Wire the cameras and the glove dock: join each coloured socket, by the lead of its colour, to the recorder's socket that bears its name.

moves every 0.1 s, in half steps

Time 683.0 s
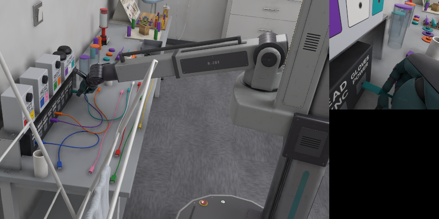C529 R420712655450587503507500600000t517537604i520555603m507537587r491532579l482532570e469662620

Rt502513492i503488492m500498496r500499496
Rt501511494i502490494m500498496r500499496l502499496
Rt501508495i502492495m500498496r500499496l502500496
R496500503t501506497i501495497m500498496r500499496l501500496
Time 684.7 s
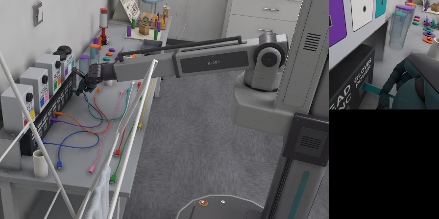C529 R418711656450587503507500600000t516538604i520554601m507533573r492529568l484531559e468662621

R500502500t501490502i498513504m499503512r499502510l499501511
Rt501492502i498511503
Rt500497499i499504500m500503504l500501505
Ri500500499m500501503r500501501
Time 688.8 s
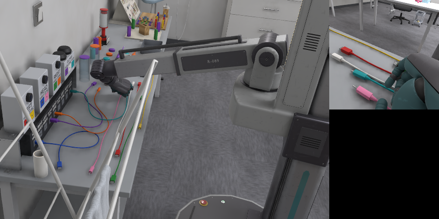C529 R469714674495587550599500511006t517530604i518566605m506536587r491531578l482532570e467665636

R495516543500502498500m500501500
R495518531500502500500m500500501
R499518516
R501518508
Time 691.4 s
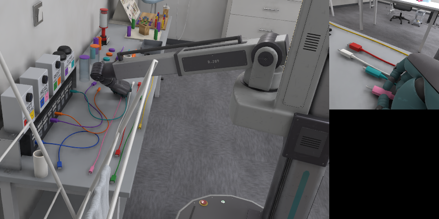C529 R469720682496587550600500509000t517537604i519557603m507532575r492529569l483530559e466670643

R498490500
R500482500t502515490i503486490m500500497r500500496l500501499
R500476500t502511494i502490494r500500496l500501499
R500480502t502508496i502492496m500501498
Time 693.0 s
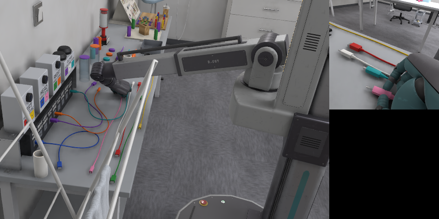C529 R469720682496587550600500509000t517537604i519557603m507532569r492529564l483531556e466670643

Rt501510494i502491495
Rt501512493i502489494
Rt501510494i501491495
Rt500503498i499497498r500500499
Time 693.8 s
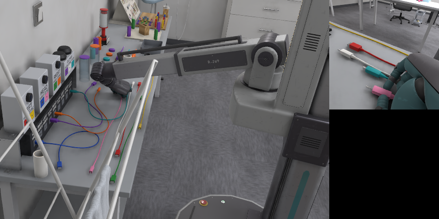C529 R469720682496587550600500509000t518536604i519559604m507532569r492528565l483531556e466670643

Rt500496500i500503500m500500501r501500500
Rt500492501i499507501m500500503r500500503l500499504
Rt500492501i499508501m500502511l500500508
Rt499493501i499504501m500501508r499502508l500499508
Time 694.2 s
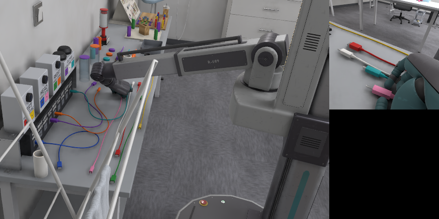C529 R469720681496587550600500509004t518530604i518565604m507533573r492528567l483531559e466670643

Rt499495501m500501506r499501506l500501508
Rt499499501m499503509r499502508l500502509
Rt500503499i500497499l500502506
Rt501511497i502491496m500501502r500500499l501500501
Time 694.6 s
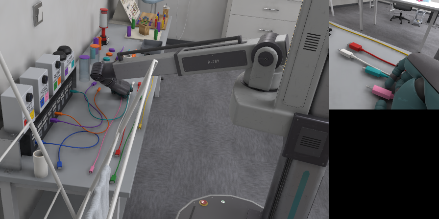C529 R469720681495587550600500509008t518527604i518566604m506535585r491531577l482532569e466670642

Rt501517493i503485492m501498496r500499496l501499496
Rt499500501i499503502m500501502r500500501l500500502
Rt499494502m500501503r500501502l500501502
Rt499493503i498509505
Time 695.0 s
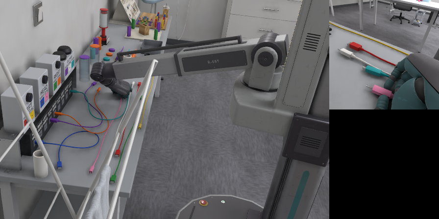C529 R469720682496587550600500509001t518533603i518562604m506536585r491531577l482532569e466670643

Rt499494502i499505502m500501501l500501502
hold
R498504502i499504501m500500501
R499504504
R499504504
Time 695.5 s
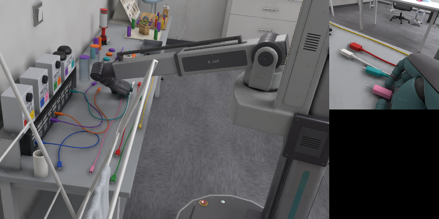C529 R469720682496587550600500509008t517529604i518566605m506536587r491531578l482532570e466670643

Rt500499501
hold
hold
Rt500500501i499501502
hold
hold
Ri500501501
Rt500501500
hold
hold
Ri499500501
hold
Rt500501499
hold
hold
hold
hold
hold
hold
hold
hold
hold
hold
hold
hold
Ri500500501
Ri499500500
Ri499500500
hold
Ri500500501
hold
hold
hold
hold
hold
hold
hold
hold
Ri499501501
hold
hold
hold
hold
R498504502
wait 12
R498494502
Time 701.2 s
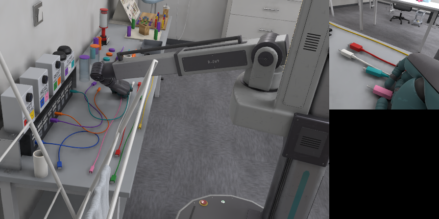C529 R469720682496587550600500509005t517531603i518565605m507536587r491531578l482532570e465670643

R498484502
R500478502
R500478500i500499499
R500486500
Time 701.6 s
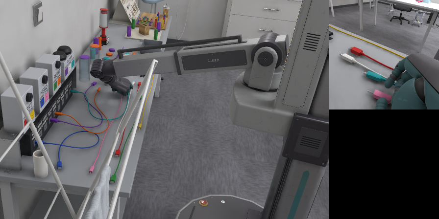C529 R469716682496587550600500509006t517531603i518566606m507536587r491531578l482532570e466667643

hold
hold
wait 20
R498488500
R499476496
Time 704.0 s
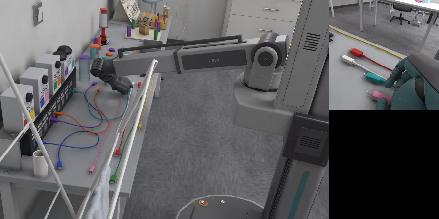C529 R468714682496587550600500509005t517531603i518565605m507536587r491531578l482532570e466665643

R505480479500498500500
R510494462500496500500
R511504458500496500500
R508506464500496500500
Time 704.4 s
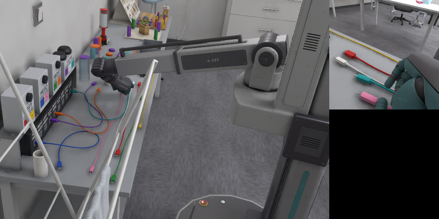C529 R470712675494587550599500512005t517531603i518565605m507536587r491531578l482532570e468663636

R505504481
R501502494
hold
hold
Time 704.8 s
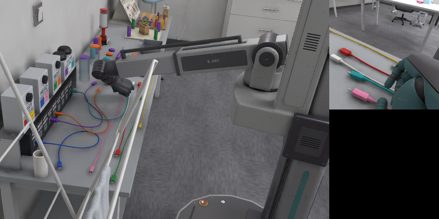C529 R471713672494587550599500513005t517531603i518565605m507536587r491531578l482532570e469664634

R497506517
R493512532500498500500
R490516538
R492518536500498500500
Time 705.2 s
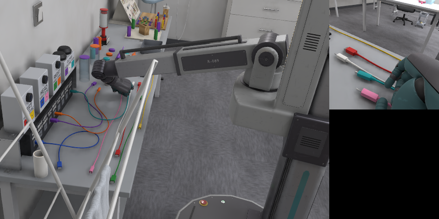C529 R469715677494587550599500513005t517531603i518565605m507536587r491531578l482532570e468666638

R496520525
R498520514
R499518508
R499516506
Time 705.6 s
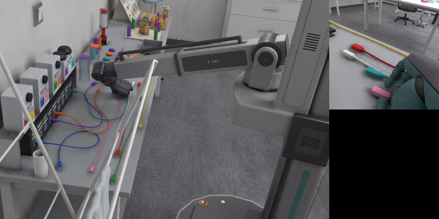C529 R469719681493587550599500514005t517531603i518565605m507536587r491531578l482532570e467669641

R501512504
hold
hold
Rt500499501
Rt500501501i500499501
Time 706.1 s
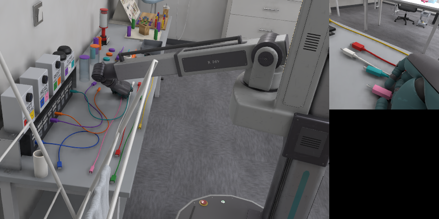C529 R469720682493587550599500514005t518530603i518565604m507536587r491531578l482532570e467670641

Rt500504500i501496500
R498504500
Rt499504500i500496499
Ri500496500
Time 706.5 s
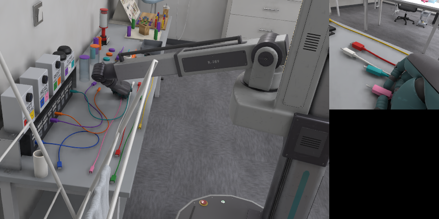C529 R469720681493587550599500514000t518534603i519560604m507536587r491531578l482532570e467670641

Rt499502501i500496500
Rt499499500i500499500
Rt500505497i501494496m500500498r500499498l501500499
Rt501512494i503488492m500498496r500499496l501499496
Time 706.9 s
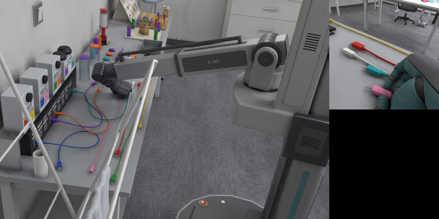C529 R469720681493587549599500514000t518535603i519558603m507536586r491531578l482532570e467670641

Rt501517491i503484489m500498496l502499496
Rm500498496r500499496l502499496
Rt501516491i503485490m500498496r500499496l502500496
Rt502517491m500498496r500499496l501499496
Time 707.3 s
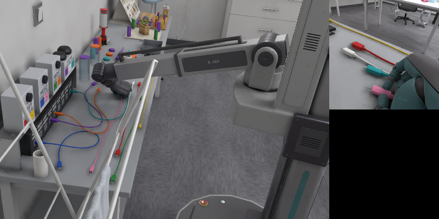C529 R469720681493587550599500514000t518537604i520557603m507533581r492530573l484531564e467670641

Rt501517490m500499496r500499496l501499496
Rm500499496r500499496l500499496
R500502502i503485489m500499496r500499496
R500494502m500499496r500499496l500500498
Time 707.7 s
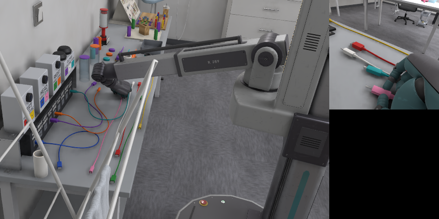C529 R469720681493587550599500514000t518537604i519557603m507532576r492529569l483530559e467670641

R500484502m500499496r500499496l500501498
R500478500t502515491i503486491r500500496
R500478500t502510494i502490495m500500497r500500496l500501498
R500486500t502507495i502493496
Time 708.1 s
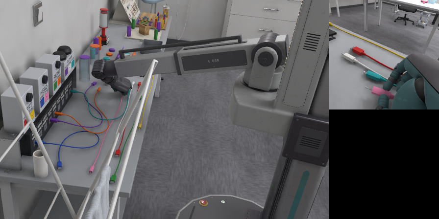C529 R469716681493587550599500514000t517537604i519557604m507531572r492528565l483531556e467667641

R500494502m500501498r500500497
Ri501492495m500501498l501500501
Rr500501498
R498498500
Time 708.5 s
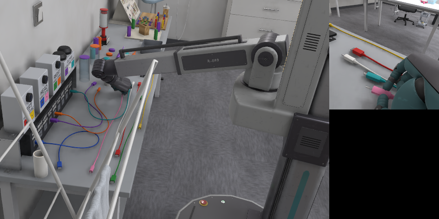C529 R469715682493587550599500514000t518537604i519557604m507532570r492528564l483531556e468666641

R498482500
R500466500500498500500
R502458498500490500500
R501458494500482500500
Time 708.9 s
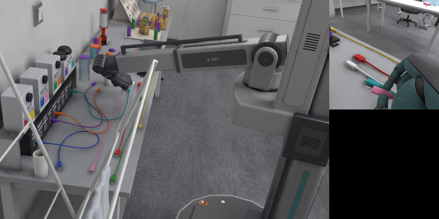C529 R469710681492587549599500517000t518537604i519557604m507532570r492529564l483531556e469661640

R500462488500474500500
R501468484500468500500
R501472484500464500500
R499472484500464498500
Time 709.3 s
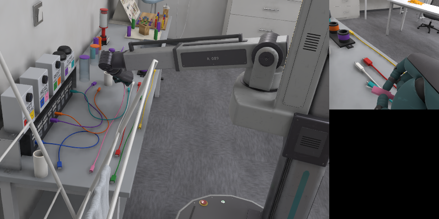C529 R469702678481587546592500538000t518537604i519557604m507532570r492529564l483531556e477654633

R499470484500464498500
R501470484500464500500
R499472484500464500500
R495476483500464500500
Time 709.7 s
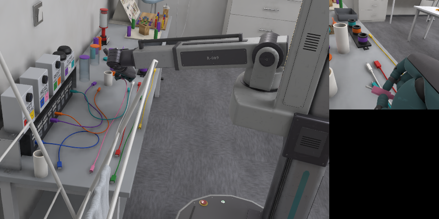C529 R468695673469587538577499564000t518537604i519557604m507532570r492529564l483531556e486648627

R488480476500462500500
R479486469500464500500
R467494463498464500500
R454500455498464500500
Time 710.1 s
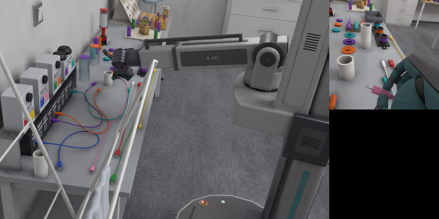C529 R462693666460587528557500582000t518537604i519557604m507532570r492529564l483531556e492645621

R442508447500464500500t500508495i502491494
R433514440500464500500t500510494i502489493
R426520435498464500500t501512493i503488492
R424522436498466500500t502513492i502487491
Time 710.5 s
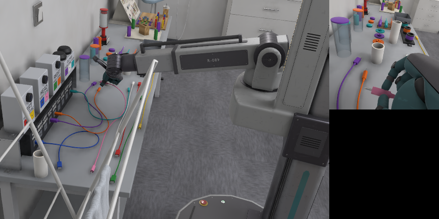C529 R447696652455588517533499594000t517537604i520557603m507532570r492529564l483531556e489647613

R425524440498468500500t502515490i501486490
R426526447498472500500t503517489i504485489
R433530463498480500500
R439532478500486502500
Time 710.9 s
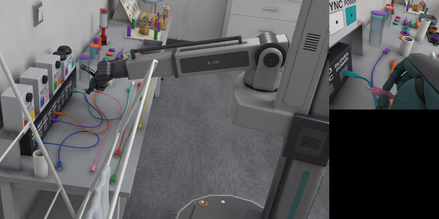C529 R432702642453588508516500599000t517537604i519557603m507532570r492529564l483531556e480652607

R446536491500492502500
R449538500
R456536505t502515490i503486490
R464530506t502510494i502490494
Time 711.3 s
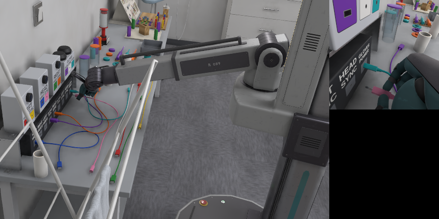C529 R422710641452587507514499599000t517537604i519557603m507532570r492529564l483531556e470659607

R478518504t501507495i501492495
hold
hold
hold
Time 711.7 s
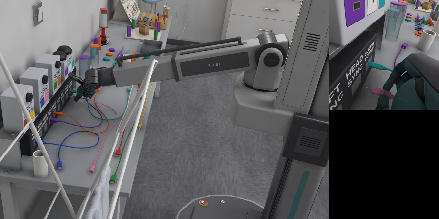C529 R420711641452587507514499599000t517537604i519557603m507532570r492529564l483531556e468662607

R490498504500496498500
R483498507500494498500
R483500507500494500500
R487500504
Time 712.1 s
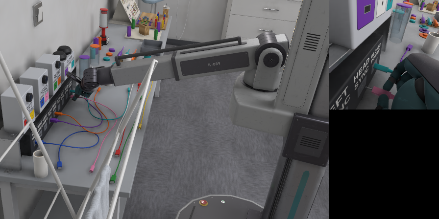C529 R417711642452588505510499599000t517537604i519557603m507532570r492529564l483531556e466661608

R488500502
R488500502
hold
hold
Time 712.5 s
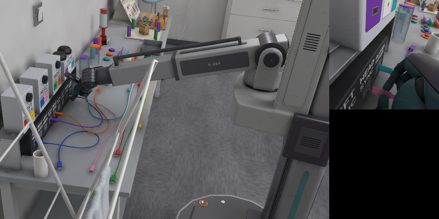C529 R416711642452588505510499599000t517537604i519557603m507532570r492529564l483531556e464662608

hold
R496500501498500502500
R492502501498502502500
R490502502500502502500t502508495
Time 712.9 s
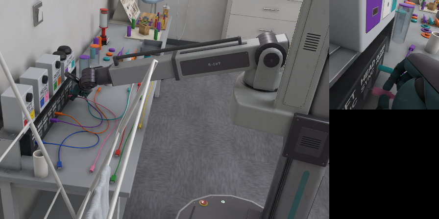C529 R415711642451587505511500599000t516537604i519557603m507532570r492529564l483531556e464662608

R488502502t502510494i502490494
Rt503512493i503488493
R492502501t503513491i503487491
Rt503515490i503486490
